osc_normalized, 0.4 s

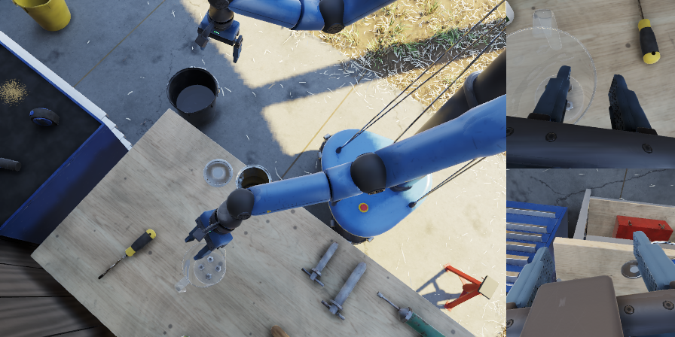R 679 -215 245, 10 3 -99, -87 48 -7, 94. L 808 338 143, 63 31 -71, 38 -92 -6, 45. Camera 660 480 1222, -3 -31 -95, -99 12 0

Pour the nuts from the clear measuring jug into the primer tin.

[0.000, 0.000, 0.000, 0.000, 0.000, 0.000, -1.00, 0.057, 0.030, -0.067, 0.000, 0.000, 0.000, 0.03]
